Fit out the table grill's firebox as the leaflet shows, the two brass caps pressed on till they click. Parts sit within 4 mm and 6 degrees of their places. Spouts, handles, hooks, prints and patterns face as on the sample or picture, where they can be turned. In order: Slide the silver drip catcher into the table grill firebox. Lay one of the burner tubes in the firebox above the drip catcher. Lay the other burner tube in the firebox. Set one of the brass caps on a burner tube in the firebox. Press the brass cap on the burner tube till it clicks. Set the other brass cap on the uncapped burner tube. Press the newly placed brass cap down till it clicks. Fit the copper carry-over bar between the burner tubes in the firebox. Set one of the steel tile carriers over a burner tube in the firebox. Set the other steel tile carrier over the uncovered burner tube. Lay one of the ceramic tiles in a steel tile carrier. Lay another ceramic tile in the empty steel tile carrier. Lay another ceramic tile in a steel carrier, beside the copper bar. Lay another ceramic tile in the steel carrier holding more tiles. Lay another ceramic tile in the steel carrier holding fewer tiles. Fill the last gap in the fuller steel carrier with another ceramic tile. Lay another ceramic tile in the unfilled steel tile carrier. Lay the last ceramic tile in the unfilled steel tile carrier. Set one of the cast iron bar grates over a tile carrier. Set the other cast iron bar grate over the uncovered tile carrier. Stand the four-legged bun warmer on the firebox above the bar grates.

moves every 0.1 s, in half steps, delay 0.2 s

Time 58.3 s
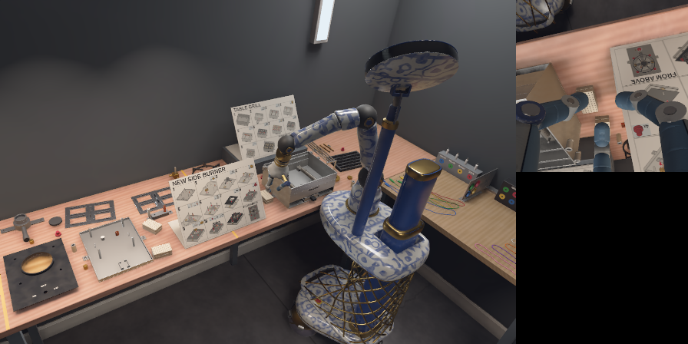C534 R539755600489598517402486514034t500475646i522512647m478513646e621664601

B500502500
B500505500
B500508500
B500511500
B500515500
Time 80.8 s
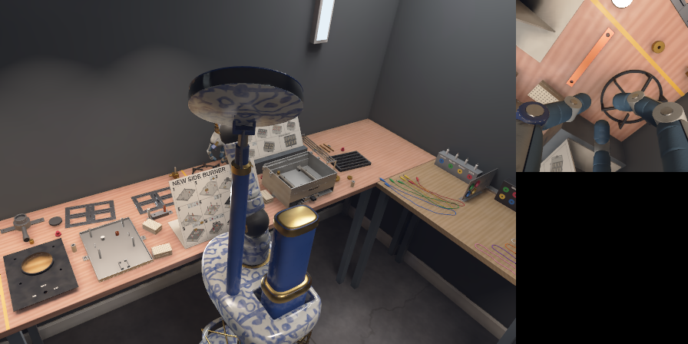C534 R478750644497600505430494571028t500478647i519511646m481511647e492670562

hold
hold
B500502500
B500506500
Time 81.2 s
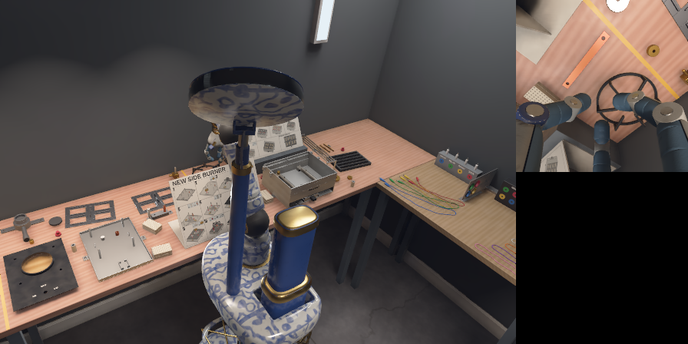C534 R475750643497600505429494570028t500478647i519511646m481511647e491670561

B500513500
B499520500
R498500499 B499527500
B499532500
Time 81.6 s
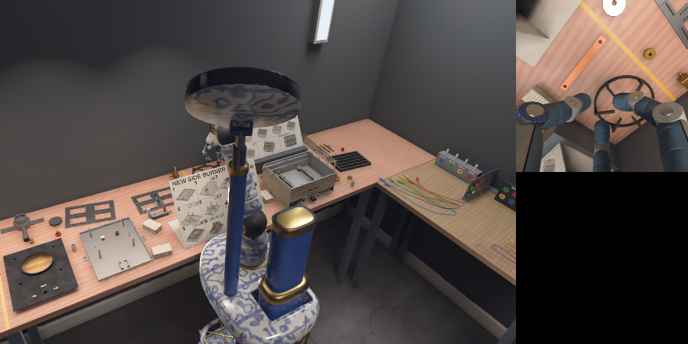C534 R472750641496600504429494570028t500478647i519511646m481511647e489670560

B499538501
B499542501
B499546500
B498549500
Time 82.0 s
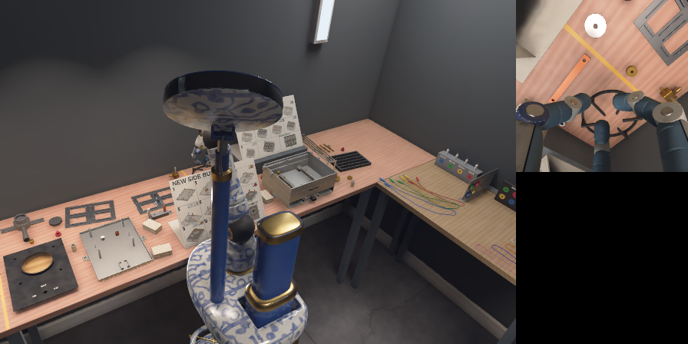C534 R461750634496600504429494570028t500478647i519511646m481511647e478670552

B498552501
B498553501
B499553500
B499553500
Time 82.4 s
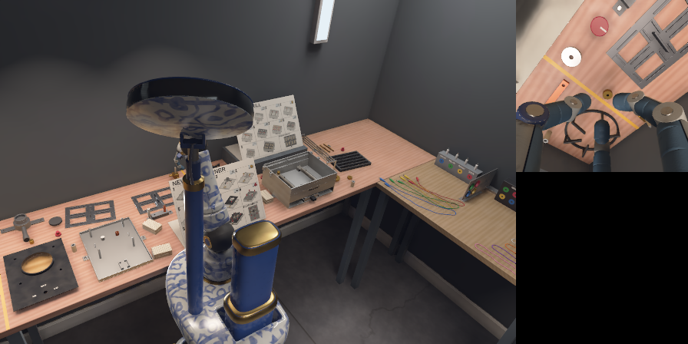C534 R441750620496600505428494570028t500478647i519511646m481511647e460670540

B499552500
B498549501
B498545501
B499541500
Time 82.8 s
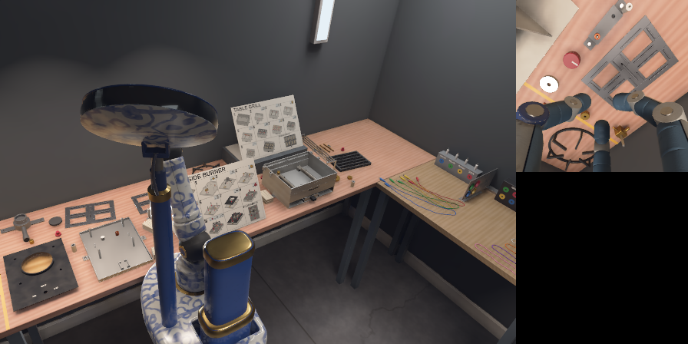C534 R424750609497600505428494570028t500478647i519511646m481511647e441670527

B499537500
B499531500
B499525500
B500519500
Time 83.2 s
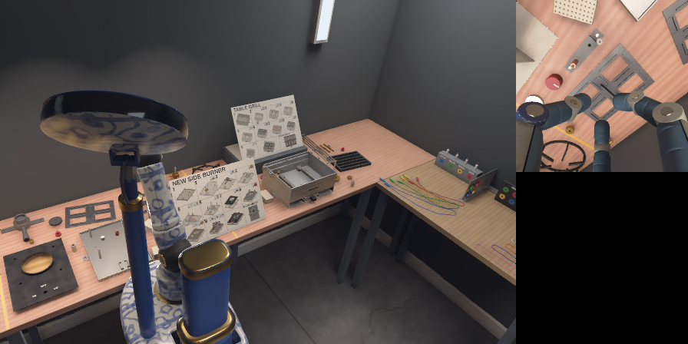C534 R409750598497600505428494569028t500478647i519511646m481511647e426670517

B500512501
B500505501
hold
hold
